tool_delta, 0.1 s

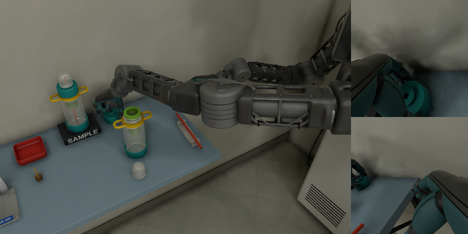R 54 704 943, -57 58 -59, -72 0 69, 96, tips 15 -12 123, 21 106 124, 4 106 125, -13 107 122. L -240 703 850, 1 100 0, 94 -1 -35, 55, tips 15 -11 124, 24 -81 125, 7 -82 125, -10 -41 60. Base. Camera 727, 0 65 76, 100 0 0

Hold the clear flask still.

R500500500 L500500500500500500486t502471495i499515497m500515496r500499498 B500500500
